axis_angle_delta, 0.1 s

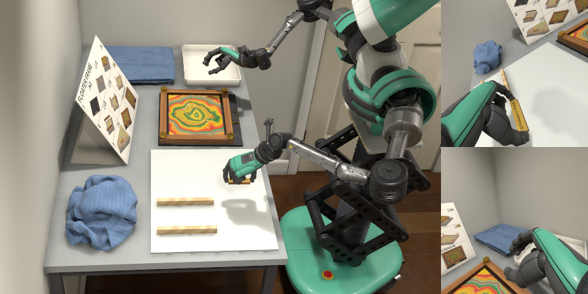R 545 -359 155, 75 0 -67, 28 -91 31, 31, tips 15 24 124, 24 70 125, 6 70 125, -10 40 66, -21 39 59. L 510 208 89, -1 -15 -99, -100 2 0, 45, tips 15 -4 125, 15 -84 125, 6 -45 63, -10 -42 56, -22 -42 51. Base. Camera 816 1513 1300, -14 -76 -63, -99 12 7

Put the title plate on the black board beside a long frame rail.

right position: 0.4 -0.3 -0.4; rotation: 0.56 0.83 -0.04 0.4; gripper: 3.2; thumb: 0.0 0.0 -0.1; middle: 0.0 0.0 0.0; ring: 0.0 0.0 0.0; little: 0.0 0.0 0.0
left position: 0.4 -0.3 -0.2; rotation: 0.59 0.81 -0.04 0.4; gripper: 3.0; thumb: 0.1 -1.6 0.0; index: 0.1 1.5 -0.1; middle: 0.0 0.0 0.0; ring: 0.0 0.1 0.1; little: 0.0 0.0 0.0
base: 2.1 -1.9 0.2
